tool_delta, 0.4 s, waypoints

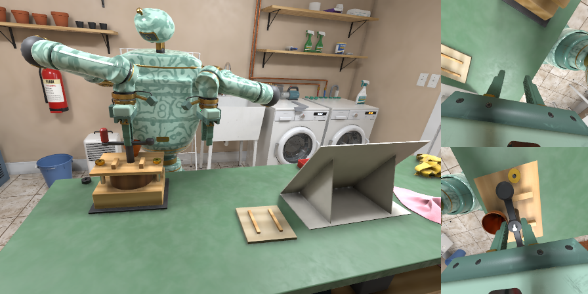R -280 280 683, -1 100 0, 17 0 -98, 27. L -32 298 771, 0 100 0, -40 0 92, 40. Base. Camera 493, 2 39 92, 100 -6 0

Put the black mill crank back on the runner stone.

R500499503500500500511 L500499500500500500500 B500500500
